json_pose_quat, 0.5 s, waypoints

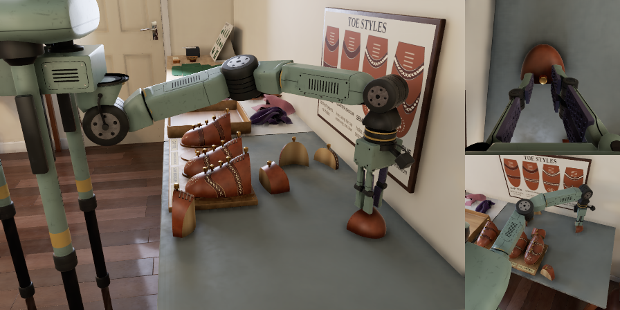R 820 -277 872, 0 0 -100, -96 -30 -1, 26. Base. Camera 405 -995 1312, 13 91 -39, 99 -15 -1
{"arm": {"position": [0.820, -0.277, 0.872], "rotation": [0.003, -0.805, 0.593, 0.000], "gripper": 0.026}, "base": [0.000, 0.000, 0.000]}

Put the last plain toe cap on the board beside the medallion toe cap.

{"arm": {"position": [0.820, -0.276, 0.870], "rotation": [0.002, -0.804, 0.595, 0.001], "gripper": 0.000}}
